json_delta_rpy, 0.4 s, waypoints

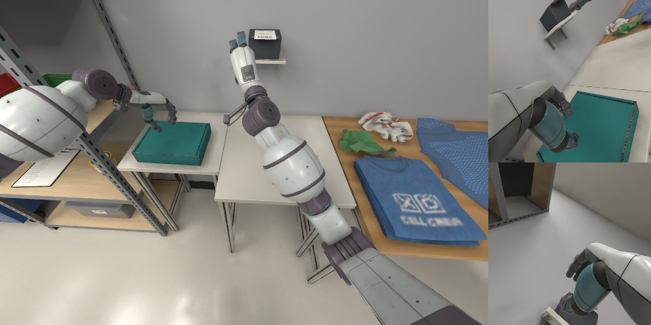R 875 14 369, 99 7 -14, 12 20 97, 44, tips 21 26 153, 30 90 154, 6 91 154. L 822 321 144, 11 -4 -99, -77 63 -11, 40, tips 21 -28 154, 30 -88 154, 6 -88 154. Base. Head 0 48. Camera 217 1 584, 67 0 -74, 0 -100 0

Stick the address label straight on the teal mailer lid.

{"right": {"position": {"x": -0.8, "y": -46.5, "z": 22.4}, "rotation": {"roll": 6.5, "pitch": -4.5, "yaw": -4.6}, "grip": 0.34, "thumb": {"thumb_x": 0.0, "thumb_y": 3.7, "thumb_z": 0.0}, "index": {"index_x": 0.0, "index_y": -2.0, "index_z": 0.0}, "middle": {"middle_x": 0.0, "middle_y": 0.1, "middle_z": 0.1}}, "left": {"position": {"x": 24.0, "y": -0.7, "z": 2.4}, "rotation": {"roll": 1.5, "pitch": 3.2, "yaw": -8.4}, "grip": 0.32, "thumb": {"thumb_x": 0.1, "thumb_y": -1.2, "thumb_z": 0.0}, "index": {"index_x": 0.0, "index_y": 1.0, "index_z": 0.0}, "middle": {"middle_x": 0.0, "middle_y": 1.3, "middle_z": 0.0}}}
